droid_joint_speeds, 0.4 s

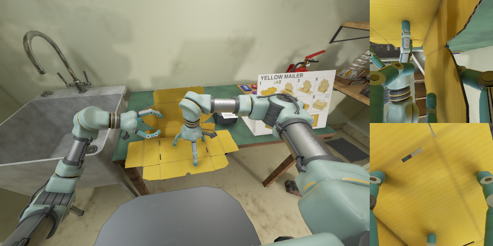R joints 83 27 -90 104 -128 108 100, 455 -94 17, -6 -1 -100, -53 85 3, 142, tips 0 -83 146, 71 41 147, -72 42 146. L joints 40 26 -22 104 -121 88 58, 531 47 125, 22 -89 -41, 82 40 -42, 58, tips 0 35 146, 33 -19 146, -33 -19 146. Torso joints 280. Base. Head -9 43. Camera 103 -11 521, 72 -11 -69, -15 -99 0

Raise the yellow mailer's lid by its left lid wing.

[0.00, 0.00, 0.00, 0.00, 0.00, 0.00, 0.00, 0.05, 0.000, 0.003, 0.000, 0.000, 0.000, 0.000, 0.002, -0.003, 0.002, 0.05, -0.10, 0.00, -0.52, -0.06, 0.20, 0.63, 0.59, 0.000, 0.003, -0.001, 0.000, 0.000, 0.000, 0.000, 0.000, 0.000, 0.000, 0.000, 0.000, 0.000, 0.00, 0.00]
